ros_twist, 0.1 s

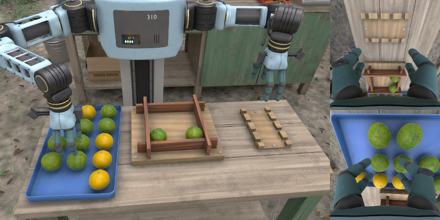R 486 -229 93, 6 0 -100, -100 -1 -6, 57, tips 19 -37 131, 19 37 131, -19 37 131, -19 -37 131. L 379 388 201, 0 0 -100, 100 1 0, 100, tips 19 58 131, 19 -58 131, -19 -58 131, -19 58 131. Base. Camera 1055 -17 692, -76 9 -65, 10 99 3

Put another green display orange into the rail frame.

right_twist: {linear: {x: 0.038, y: -0.131, z: -0.021}, angular: {x: 0.01, y: 0.13, z: 0.01}}
right_gripper: {position: 0.058}
right_thumb: {thumb_x: 0.000, thumb_y: 0.000, thumb_z: 0.000}
right_index: {index_x: 0.000, index_y: 0.000, index_z: 0.000}
right_middle: {middle_x: 0.000, middle_y: 0.000, middle_z: 0.000}
right_ring: {ring_x: 0.000, ring_y: 0.000, ring_z: 0.000}
left_twist: {linear: {x: 0.000, y: 0.000, z: 0.000}, angular: {x: 0.00, y: 0.00, z: 0.00}}
left_gripper: {position: 0.099}
left_thumb: {thumb_x: 0.000, thumb_y: 0.000, thumb_z: 0.000}
left_index: {index_x: 0.000, index_y: 0.000, index_z: 0.000}
left_middle: {middle_x: 0.000, middle_y: 0.000, middle_z: 0.000}
left_ring: {ring_x: 0.000, ring_y: 0.000, ring_z: 0.000}
cmd_vel: {linear: {x: 0.000, y: 0.000}, angular: {z: 0.00}}
